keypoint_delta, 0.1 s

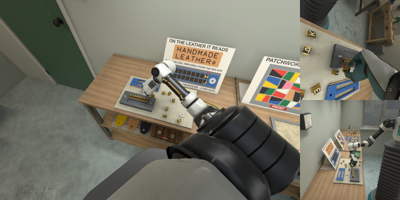R 0 650 511, -7 90 43, -75 24 -62, 6, tips 15 31 124, 16 60 126, 7 45 64, -10 43 57, -22 42 51. Base. Head -38 55. Camera 739, 0 82 57, 100 0 0

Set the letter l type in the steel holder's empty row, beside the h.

R498500491472504490486500493t501505499i501495498m500499503r500499502l501499502 B500500500
